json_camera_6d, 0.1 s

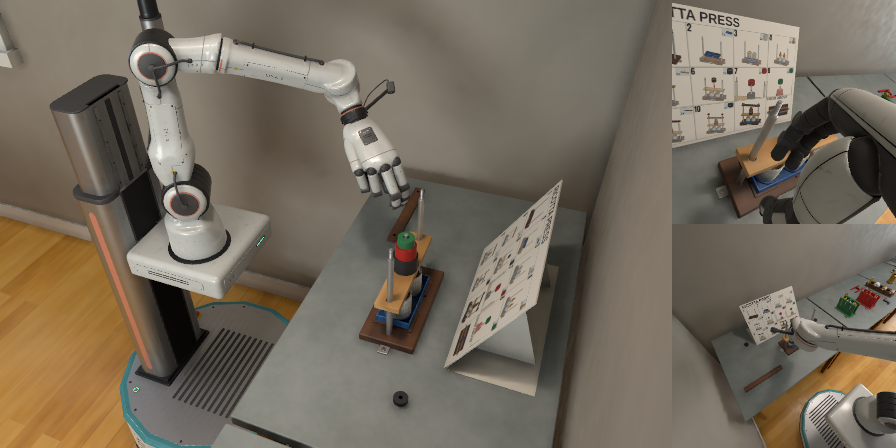R 135 -73 1409, 26 76 60, 30 53 -79, 44, tips 21 34 176, 34 99 178, 9 99 178, -14 57 94, -30 55 84. Base. Camera 1055, -4 -78 -62
{"arm": {"position": [0.135, -0.073, 1.409], "rotation": [0.917, -0.388, 0.092, 0.303, 0.526, -0.795], "gripper": 0.044, "thumb": [0.021, 0.034, 0.176], "index": [0.034, 0.099, 0.178], "middle": [0.009, 0.099, 0.178], "ring": [-0.014, 0.057, 0.094], "little": [-0.030, 0.055, 0.084]}, "base": [0.000, 0.000, 0.000]}

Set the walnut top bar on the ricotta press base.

{"arm": {"position": [0.144, -0.078, 1.455], "rotation": [0.868, -0.440, 0.230, 0.447, 0.492, -0.747], "gripper": 0.044, "thumb": [0.021, 0.034, 0.176], "index": [0.033, 0.099, 0.178], "middle": [0.009, 0.099, 0.178], "ring": [-0.014, 0.057, 0.093], "little": [-0.030, 0.055, 0.084]}, "base": [0.000, 0.000, 0.000]}
